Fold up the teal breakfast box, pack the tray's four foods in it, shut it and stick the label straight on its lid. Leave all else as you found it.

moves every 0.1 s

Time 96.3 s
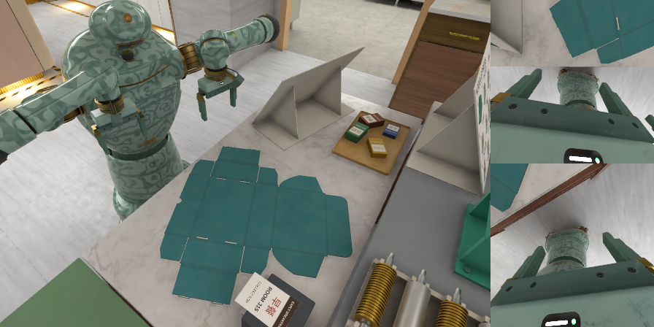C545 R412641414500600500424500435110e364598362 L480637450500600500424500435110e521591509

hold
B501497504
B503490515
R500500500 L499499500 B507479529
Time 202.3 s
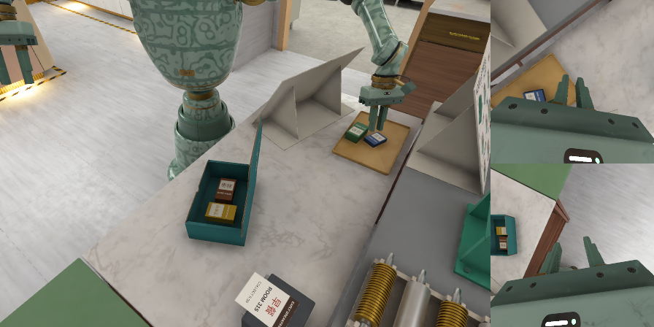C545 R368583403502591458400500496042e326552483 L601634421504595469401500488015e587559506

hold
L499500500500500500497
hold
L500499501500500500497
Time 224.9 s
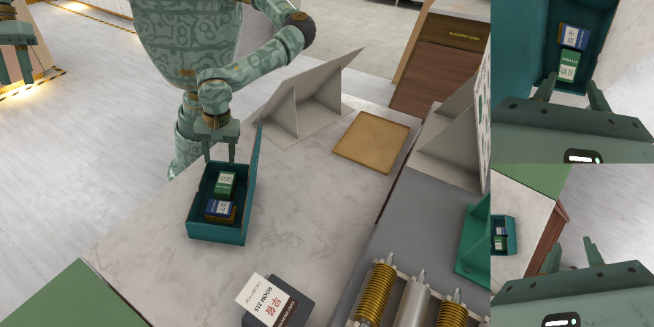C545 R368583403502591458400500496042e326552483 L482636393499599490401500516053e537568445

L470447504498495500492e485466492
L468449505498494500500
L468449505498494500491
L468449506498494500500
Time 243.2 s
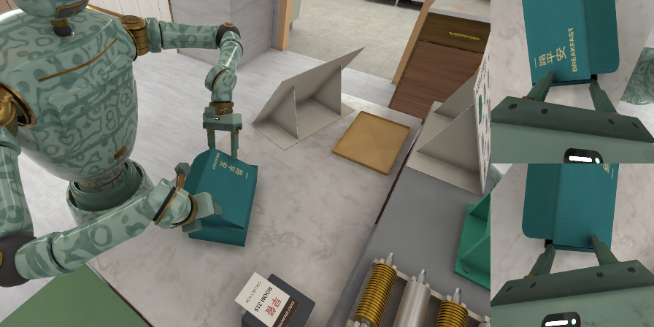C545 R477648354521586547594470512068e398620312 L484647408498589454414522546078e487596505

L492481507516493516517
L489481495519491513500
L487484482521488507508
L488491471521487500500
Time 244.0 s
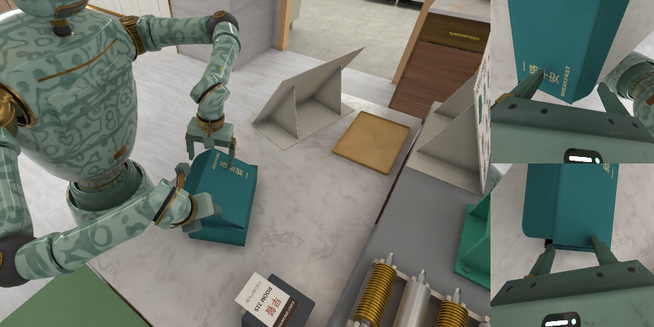C545 R477648354521586547594470512068e398620312 L477642395492600499402492520103e486576466

R499498499 L507509496500499492485
R498491491 L508506498498500489500e499495499
R497484482499501500500 L507505499497500486476
R499481473497506499500 L508503498497500484500
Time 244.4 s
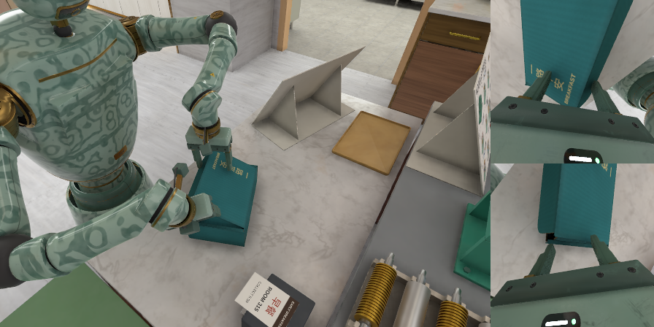C545 R477645350522586546595470512068e397618310 L480646393508600499402508518077e485574464

R502482469493511498493 L509503499497500485484
R506488471489518497500 L505506500498500488500
R508494476486522496479 L501508501498500490500
R508497482488520496500 L498510501498500489500
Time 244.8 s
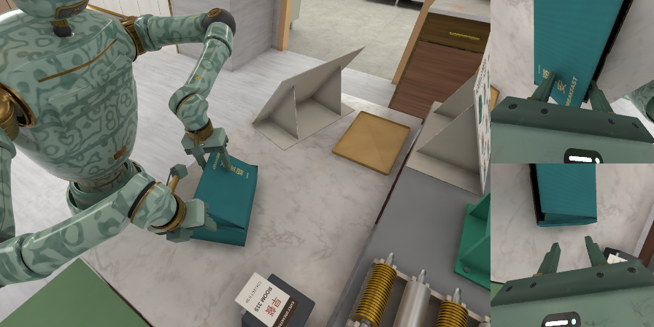C545 R478640339532590530594467497048e393613307 L481647393524597496405525518061e484573462

R506498487491515496493 L496512501498500491504
R503499493495509498500 L493512501501500506500
R501500498 L491511502505500522508
L491511502505500525500
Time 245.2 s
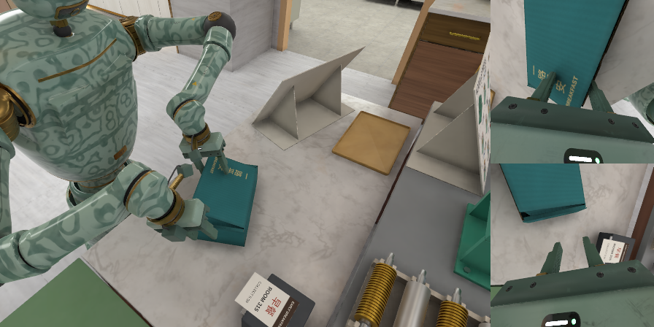C545 R480639334540591514591462483040e393612306 L479652393520598497404520518061e485576462

L492512502503500519514
L495513502502500513500
L497513501501500510500
L498509501501500506500
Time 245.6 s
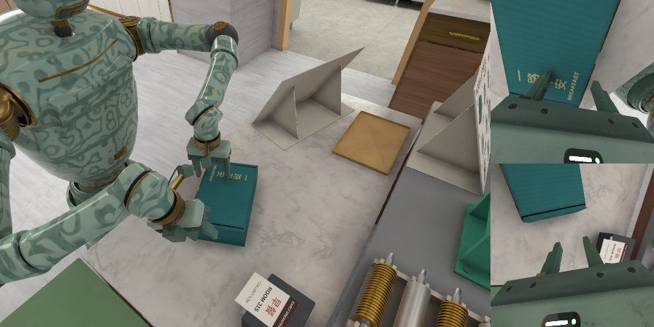C545 R480639334540591514591463483040e393612306 L477656394500600500402500518075e486582463

L499503502
L505496504
L513488506500500501490
L521480508500500500500
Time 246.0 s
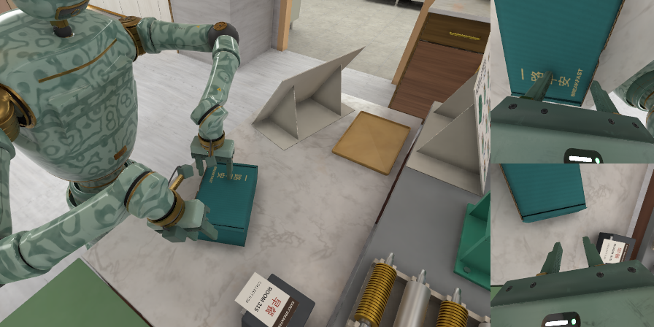C545 R480639334540591514591463483040e393612306 L480655395499600500402499518065e486582465

L524475508500500499483
R499499500 L520478507
L516484506500500499490
L508491503
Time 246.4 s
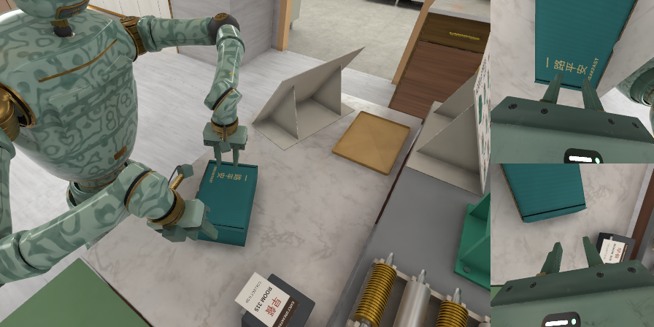C545 R480639334540591514591463483040e393612306 L488646397500600500402500518038e487578469

L502496501500500500500
hold
hold
hold
R503500497496504495500
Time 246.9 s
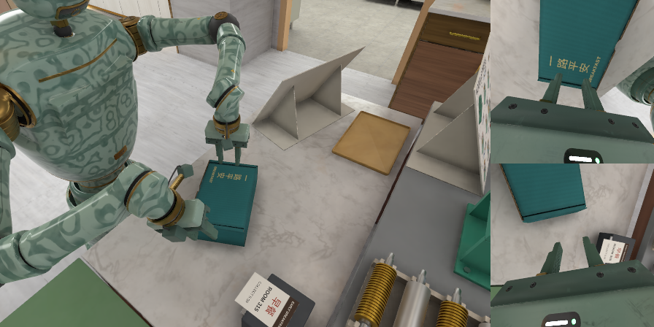C545 R480639334540591514591463483040e393612306 L490645398500600500402500518038e487577469

R507500492492509489500
R511500488488514483500
R514499486486518479500
R514499484485520477500
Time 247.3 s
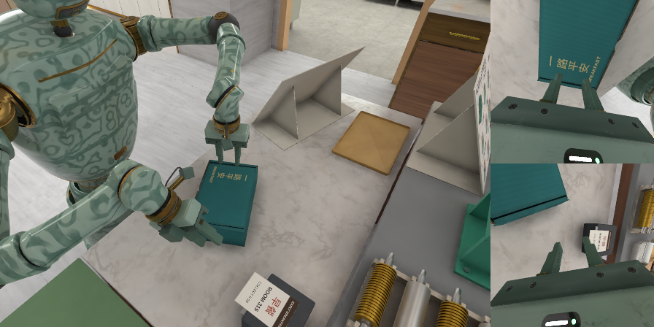C545 R485639330559580490576440475040e389617307 L490645398500600500402500518038e487577469

R514498483484520476497
R513496484484519477500
R511496486485518478500
R508497489488515482500
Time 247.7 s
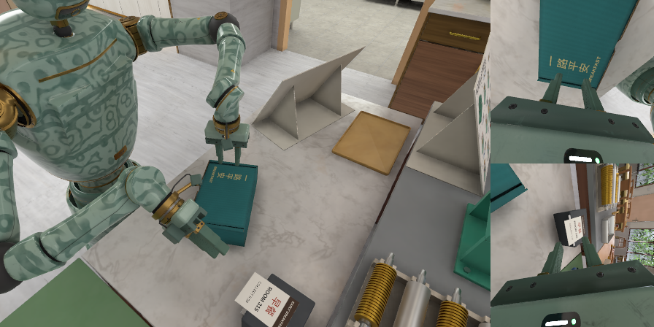C545 R490638323574551457544414474037e389626311 L490645398500600500402500518038e487577469

R505498492491512486500
R502498496494507492500
hold
hold
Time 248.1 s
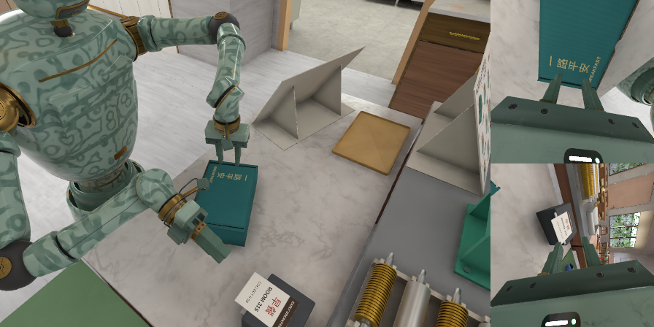C545 R492638321574537445530407478037e390631315 L490645398500600500402500518038e487577469

hold
hold
R504511496499500498500
R509522493497499496500
R512531491496499494500 L500500500
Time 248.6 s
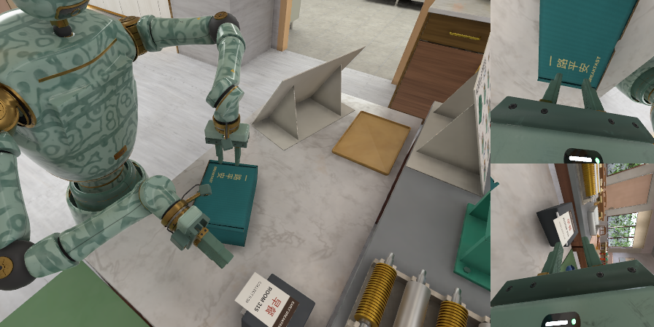C545 R494642319576534444528406480037e389632315 L490645398500600500402500518038e487577469

R513532490495499494500e500506505
R514524490497500495500e505503504
R516513489499500497500
R516506488
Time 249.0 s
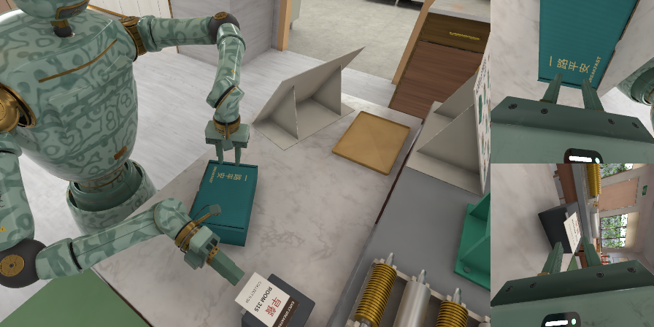C545 R500653314578526443521403484037e391634317 L490645398500600500402500518038e487577469

R514502489
R509500494
hold
hold
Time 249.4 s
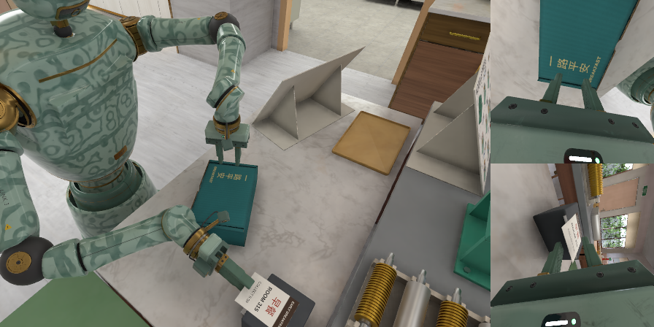C545 R505654311578526443521403484037e394633318 L490645398500600500402500518038e487577469

R499499500499500500463
hold
hold
hold
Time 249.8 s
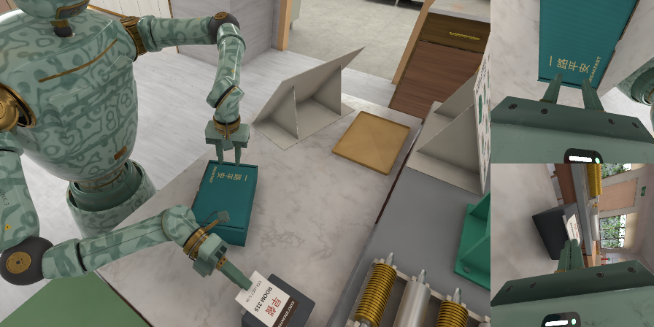C545 R505653311578525443521403485000e394633318 L490645398500600500402500518038e487577469

hold
hold
R497488502501500501500
R495474503502500502500
